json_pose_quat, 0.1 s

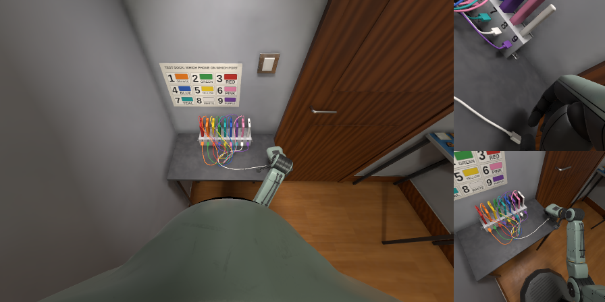R 561 -254 815, 8 -26 -96, 100 3 7, 5, tips 23 39 129, 24 74 131, 8 52 89, -13 49 80. Base. Camera 102 1 1573, 58 1 -82, 2 -100 0
{"arm": {"position": [0.561, -0.254, 0.815], "rotation": [0.118, 0.695, 0.706, -0.066], "gripper": 0.005, "thumb": [0.023, 0.039, 0.129], "index": [0.024, 0.074, 0.131], "middle": [0.008, 0.052, 0.089], "ring": [-0.013, 0.049, 0.080]}, "base": [0.000, 0.000, 0.000]}

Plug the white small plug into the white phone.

{"arm": {"position": [0.562, -0.255, 0.813], "rotation": [0.113, 0.690, 0.712, -0.065], "index": [0.024, 0.074, 0.130]}}
